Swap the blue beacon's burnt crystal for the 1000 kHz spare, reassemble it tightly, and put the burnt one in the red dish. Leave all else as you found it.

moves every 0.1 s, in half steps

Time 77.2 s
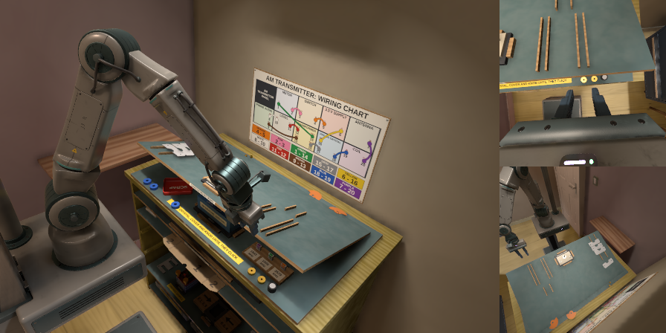C534 R508666418524595522569500428033e431550422

R500502502
B501500500
B509500500
B524500500
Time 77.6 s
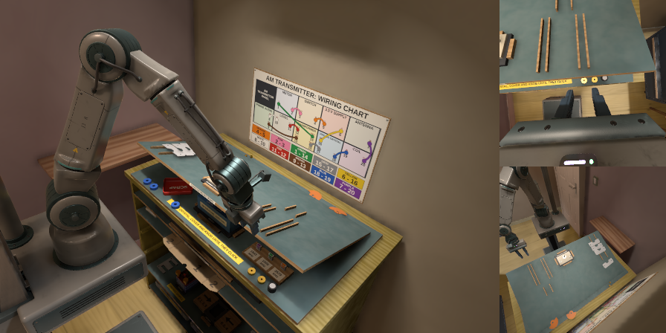C534 R509665419524594523569500428033e432550422

B541500500
B551500499
B553500499
B547500499
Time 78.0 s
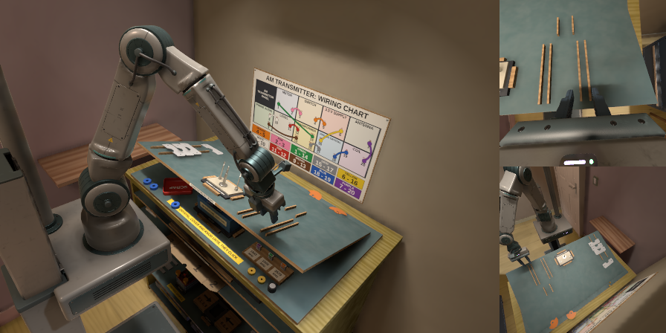C534 R524666433524595522569500428033e445550435

B535500499
B518500499
hold
hold
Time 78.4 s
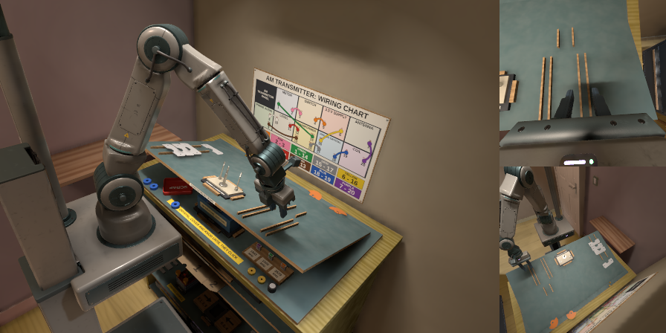C534 R529666437524595522569500428033e453551441

hold
hold
hold
hold
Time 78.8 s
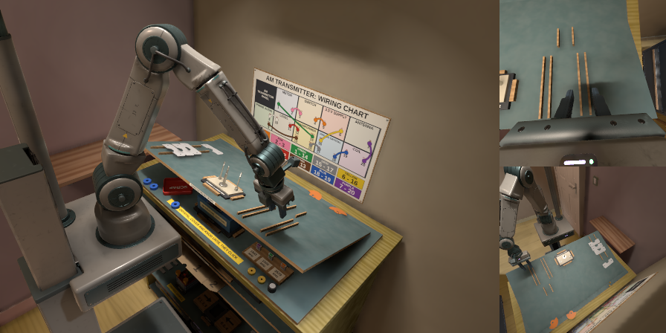C534 R529666437524595522569500428033e452550441

hold
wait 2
R497496503500502500504
R487482524496512501500
R474468547494524501500
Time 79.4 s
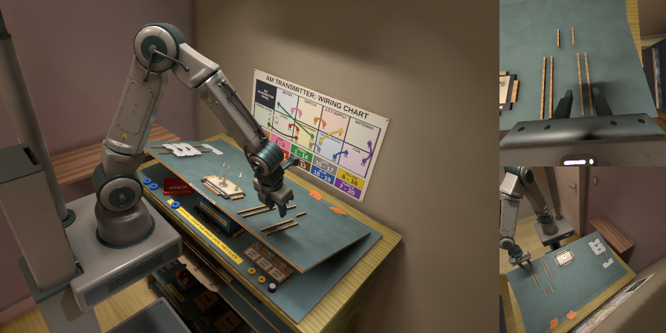C534 R528665438524595521567499426037e450550441

R462462566492532502500
R457462570490536502500
R457462572490538502500
R454464577491540504500
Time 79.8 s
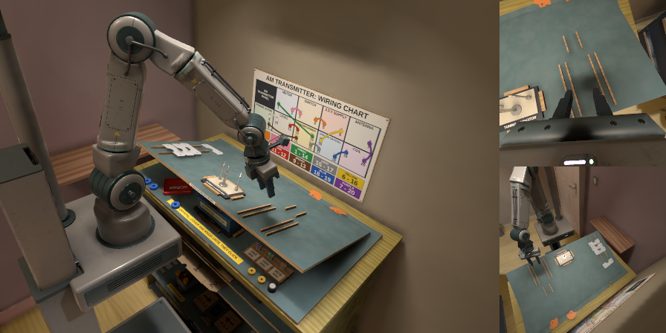C534 R521656453527596508548494412037e435546442

R448470584489542507500
R445474589489544507500
R439482597489544507500e475502533
R430492605491544506500e478508555
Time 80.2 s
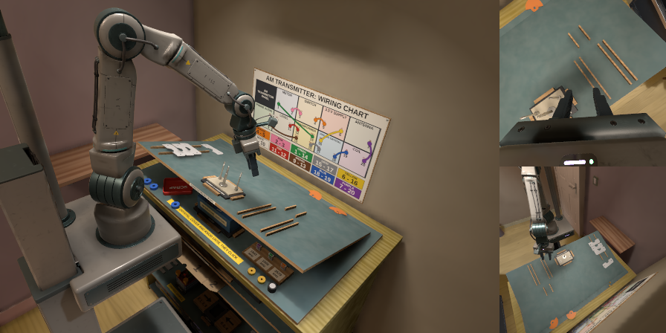C534 R510651471524597494520489403037e428545444

R422500613492542508500
R418502616492542508500
R420500615492540510500
R418500616494538510500
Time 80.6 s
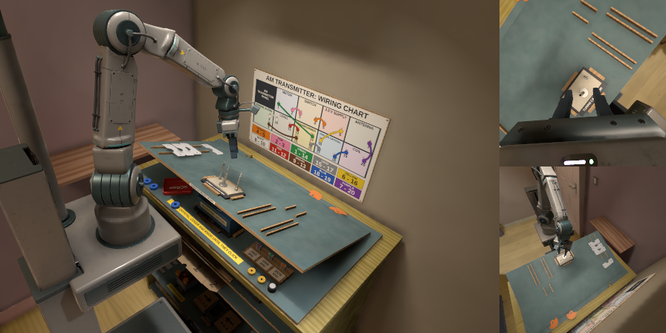C534 R494651494516597481492483402037e424548459

R422500613496536509500
R425500608496536509500
R427508608496536509500
R427520610496536511500
